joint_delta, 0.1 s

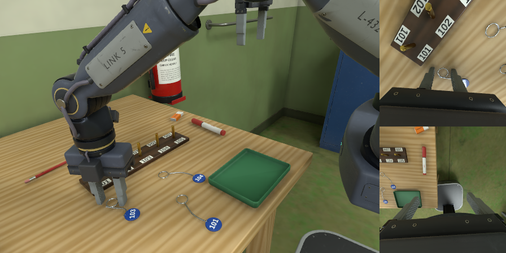R joints -29 38 16 75 -24 84 49, 444 39 267, 0 0 -100, 0 -100 0, 110. L joints 33 47 2 67 -23 57 -81, 515 502 12, 0 0 -100, -87 -50 0, 37. Torso joints 489. Camera 149 679 351, 57 -69 -45, -79 -62 -5

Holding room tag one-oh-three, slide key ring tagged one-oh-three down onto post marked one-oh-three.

L499501500501500498502483
